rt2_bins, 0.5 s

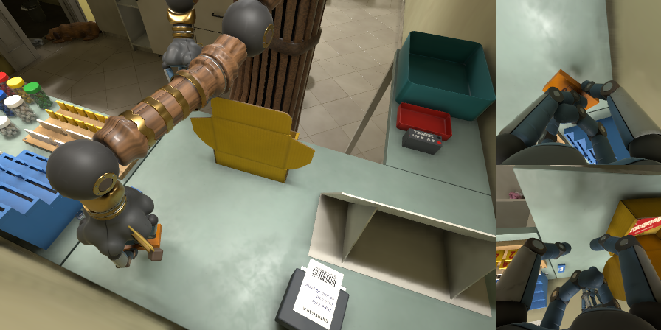R 411 109 930, 35 34 -87, 25 86 44, 55, tips 0 -32 179, 42 0 179, 0 42 179, 25 0 114. L 767 358 902, 10 -8 -99, 63 78 1, 51, tips 0 21 182, -9 0 161, 0 -49 188, 25 0 114. Base. Camera 720 666 1463, -41 -40 -82, -70 71 1

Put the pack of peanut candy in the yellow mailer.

0 128 128 128 128 128 128 183 128 128 128 128 128 128 128 128 128 128 128 128 127 129 135 128 128 128 208 128 127 128 128 128 128 128 128 128 128 128 128 128 128 128
